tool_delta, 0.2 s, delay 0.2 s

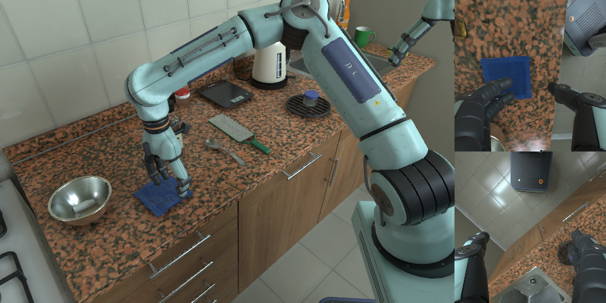R 577 361 862, 0 100 0, -100 0 7, 152, tips 0 -92 177, 15 90 178, -15 90 178. L -165 572 576, 4 100 -4, 71 -6 -70, 66, tips 0 45 176, 15 -44 178, -15 -43 178. Camera 658, -2 63 78, 100 2 0

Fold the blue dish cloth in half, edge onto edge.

R500500500 L499496538500500500466t500482500i500519500m500518500
